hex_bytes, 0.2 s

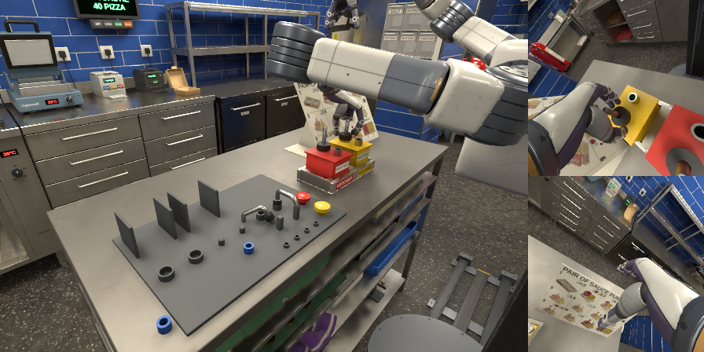R 264 -24 1085, 0 100 0, -66 0 75, 96, tips 15 -12 123, 21 106 124, 4 106 125, -13 107 122, -28 104 102. L 265 283 880, -1 100 -1, -97 -1 -23, 46, tips 15 -16 125, 24 -77 126, 6 -78 125, -10 -41 64, -21 -39 59. Base. Camera 421, 0 45 89, 100 0 0

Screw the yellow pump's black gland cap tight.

8008008008008008000008008008008008008008008008008008008008008008007F77FC8257F47F93839748007DA7FF80082580080080C7FF80080C81F7FA7FE810800800800
